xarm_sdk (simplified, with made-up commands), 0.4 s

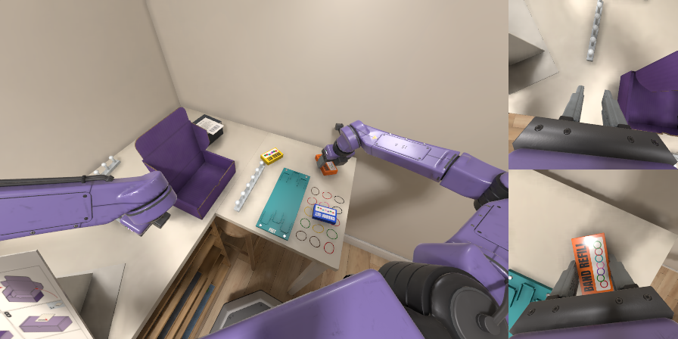R 516 -467 24, 30 -5 -95, -16 -99 0, 54. L 411 174 140, 34 36 -87, 73 -68 0, 35. Base. Head -18 50. Camera 124 -24 593, 61 -20 -77, -31 -95 0
right.set_servo_cartesian([515.7, -466.9, 24.1, -179.8, -17.9, -9.1])
right.set_gripper_position(486)
left.set_servo_cartesian([410.8, 173.6, 140.4, 179.9, -29.8, 46.9])
left.set_gripper_position(314)
base.move(0.0, 0.0, 0.0)
head.move(-18.0, 50.1)

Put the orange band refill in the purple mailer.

right.set_servo_cartesian([519.4, -443.3, 96.3, -180.0, -18.0, -6.1])
right.set_gripper_position(469)
left.set_servo_cartesian([410.9, 173.8, 140.7, 179.9, -29.8, 46.9])
head.move(-18.1, 50.2)
